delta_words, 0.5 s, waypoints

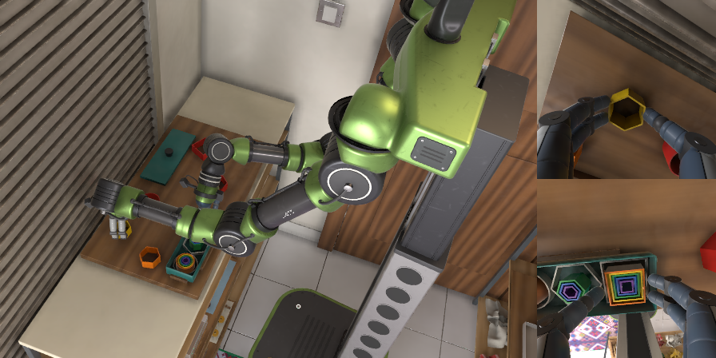R -49 1250 931, 0 100 2, 32 -2 95, 54, tips 0 -36 145, 12 35 147, -12 35 147. L -291 1270 891, 0 100 -1, -6 1 100, 39, tips 0 28 145, 12 -28 146, -12 -28 147. Base. Camera 2162, 8 75 66, 99 -11 0

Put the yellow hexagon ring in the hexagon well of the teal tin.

R left 2 up 20 away 19 cw 1 open 16t500492500i500509500m500509500 L right 1 up 28 close 15t500491498i500507498m500508498 B500500500
